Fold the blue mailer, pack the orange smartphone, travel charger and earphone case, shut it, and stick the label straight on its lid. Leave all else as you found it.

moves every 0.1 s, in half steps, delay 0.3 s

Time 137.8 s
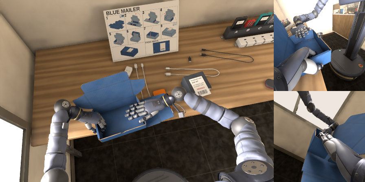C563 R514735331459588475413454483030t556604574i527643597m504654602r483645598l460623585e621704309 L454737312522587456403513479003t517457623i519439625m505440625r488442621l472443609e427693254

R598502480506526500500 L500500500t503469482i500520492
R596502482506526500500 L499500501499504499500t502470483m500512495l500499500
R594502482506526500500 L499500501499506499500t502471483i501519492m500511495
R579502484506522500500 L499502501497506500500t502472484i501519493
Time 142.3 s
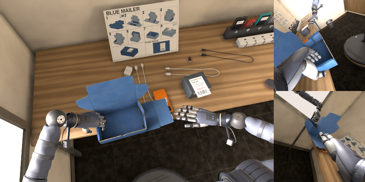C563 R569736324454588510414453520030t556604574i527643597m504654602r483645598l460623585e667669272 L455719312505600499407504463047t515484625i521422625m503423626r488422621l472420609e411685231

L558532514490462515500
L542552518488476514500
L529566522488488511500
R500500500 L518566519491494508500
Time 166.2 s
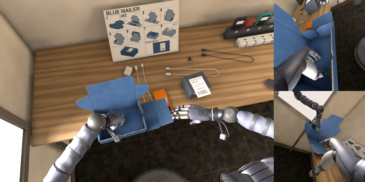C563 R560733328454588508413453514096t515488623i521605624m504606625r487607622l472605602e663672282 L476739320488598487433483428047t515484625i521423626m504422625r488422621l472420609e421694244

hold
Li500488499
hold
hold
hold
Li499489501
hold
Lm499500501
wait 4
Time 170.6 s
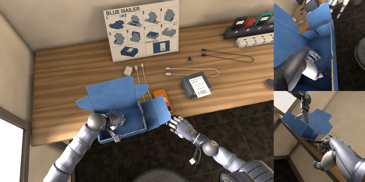C563 R544743323441570540442429539045t515516624i521577625m504577625r488578622l472580609e646710247 L476739320488598487433483428047t515484625i521423626m504422625r488422621l472420609e421694244

R479476512500454503500
R476474512500454503500
R469472511500454500500m499501500
R459468506501456496500 Li499489500
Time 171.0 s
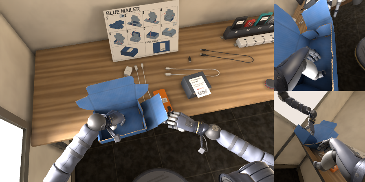C563 R539737324429568518434426516046t515516624i521577625m504577626r488578622l472580609e650705267 L476739320488598487433483428047t515484625i521423626m504422625r488422621l472420609e421694244

R450464503500456492500
R441464502500460492500e455490591
R435468502500468492500
R434474500502480490500 Li500489501
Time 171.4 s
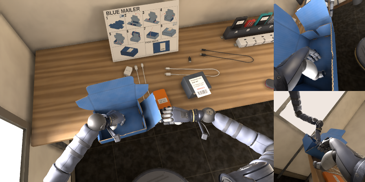C563 R531730324428569494431428493045t515516624i521577625m503577626r488578622l472580609e644703286 L476739320488598487433482428047t515484625i521423625m504422625r488422621l472420609e421694244

R436480500503490489500
R442486500505496485500
R446494502505500482500i500505501m500504500
R453512503506500475500 Li500488501
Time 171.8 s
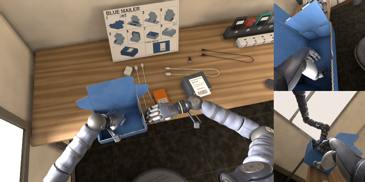C563 R518724323436575483428433480043t515516624i521573625m504575625r488578622l472580609e633702301 L476739320488598487433482428047t515484625i521422625m504422625r488422621l472420609e421694244

R465528506509500466500i501505501m501504501
R477530508511502462500i501503500e469460549
R486524508511502462500i500501500
R487518507511500462500i500499500
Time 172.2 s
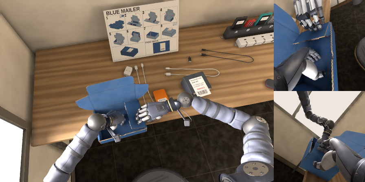C563 R509726323451586486417449476047t515516624i521578626m504579625r488578622l472580609e625697311 L476739320488598487433482428047t515484625i521422625m504422625r488422621l472420609e421694244

R487518504511500462500m499499500
R487520504511500462500i500498500m499498500
R491524503511500462500
R494518503508502473500i499498500m500497500
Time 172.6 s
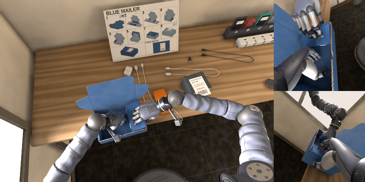C563 R507730324478597494407477473048t515516624i521579626m504580626r488578622l472580609e617690321 L476739320488598487433482428047t515484625i521422625m504422625r488422621l472420609e421694244

hold
Li499489501
R500504506
R500506506t500503500r500496500l500495500
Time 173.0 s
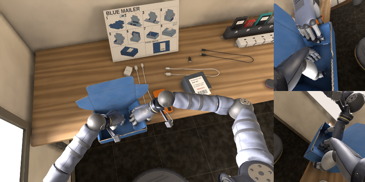C563 R507733324496600499404496473047t515516624i521578626m504578626r488578622l472580609e610688325 L476739320488598487433483428047t515484625i521422625m504422625r488422621l472420609e421694244

R504514507500496500500t500511501i500499500r500488500l500487500 Li500489501
R511522509499490501500t500511501m500499500r500488500l500487500
R511524509499490501500t500511500r500500499l501487500 Li500490501
R508520509496492501500t500505499i500497500m500498500r500500499l501504500
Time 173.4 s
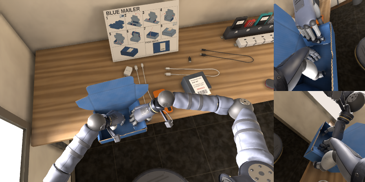C563 R508734325496600499404496472043t515520624i521578626m504578626r487574622l472574609e610688324 L476739320488598487433483428047t515484625i521422625m504422625r488422621l472420609e421694244

R506514509494496500500t500506498i500494499m500496499r500498500l500506500
R503506506494498500500t500505498i500494499m500495499r500499500l500505500
R501500504492498500500t501505498i500494499r500499500
R500498506492500500500t501504499r500498500l500499500
